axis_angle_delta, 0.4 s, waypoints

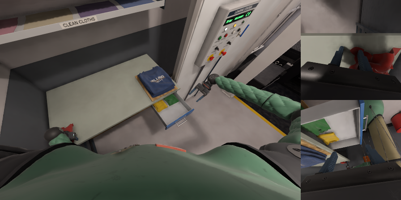R 620 -392 914, -37 60 -71, -85 -53 0, 80. L 274 611 820, 1 9 -100, -34 94 8, 40. Base. Head 0 58. Camera 126 -4 1665, 53 0 -85, 0 -100 0

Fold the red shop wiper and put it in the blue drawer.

right position: 0.0 0.0 0.0
left position: 0.0 0.0 -0.7
base: 0.0 0.0 0.0
head: -0.1 -0.1
